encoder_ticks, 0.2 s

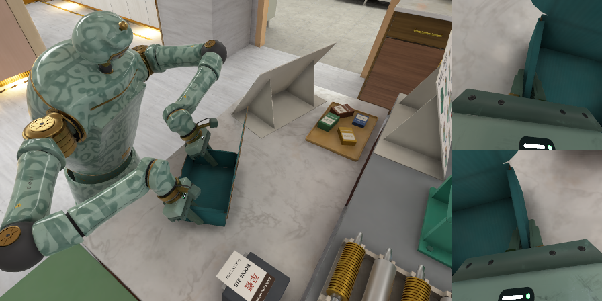R joints 115 62 -90 127 87 -87 86, 604 -241 24, 50 7 -86, 14 -99 0, 12. L joints 131 5 -106 110 101 -102 148, 569 -15 27, 53 8 -85, 15 -99 0, 14. Torso joints 53. Base. Camera 798 -593 702, -22 67 -71, 95 31 0
3353,2755,1020,3489,3042,1063,3024,12,3543,2109,843,3299,3195,889,3729,14,53,0,0,2048

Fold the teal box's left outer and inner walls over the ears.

3338,2759,1016,3497,3001,1079,3031,12,3534,2105,832,3297,3183,890,3733,11,52,0,0,2048
